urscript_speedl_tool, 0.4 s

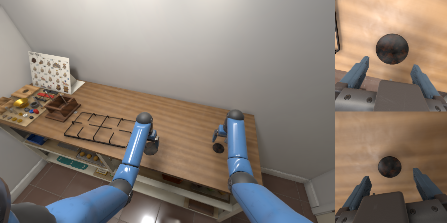R 328 771 471, 0 100 0, 98 0 -21, 94. L -111 772 453, 0 100 0, 98 0 -21, 94. Base. Head 6 47. Camera 849, 0 74 68, 100 0 0

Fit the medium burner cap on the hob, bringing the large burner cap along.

speedl(in_tool([-0.007, -0.005, 0.044, 0.00, 0.00, 0.00]), a=5) # right
rq_move(0) # right
speedl(in_tool([-0.023, 0.001, 0.066, 0.00, 0.00, 0.00]), a=5) # left
rq_move(0) # left
set_base([0.000, 0.000, 0.000])
set_head([0.00, 0.00])
